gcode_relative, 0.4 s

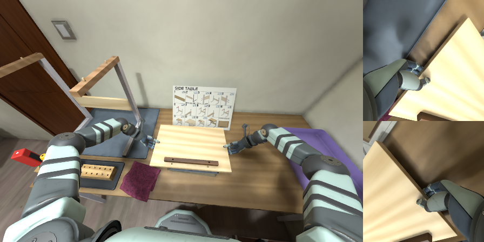R 543 -227 54, 0 95 -31, 1 -31 -95, 9, tips 14 39 103, 18 60 106, 4 61 106, -10 61 102. L 539 188 52, 1 -96 -29, -2 -29 96, 9, tips 14 -40 102, 19 -62 106, 3 -62 106, -11 -62 102. Base. Head 6 48. Camera 146 -4 719, 66 7 -75, 10 -100 -1

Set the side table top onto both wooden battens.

T1 G91 G1 X-2.4 Y-5.8 Z21.2 A0.0 B0.0 C0.0 S0.3
T2 G91 G1 X-2.5 Y-5.0 Z20.4 A0.0 B0.0 C0.0 S0.0
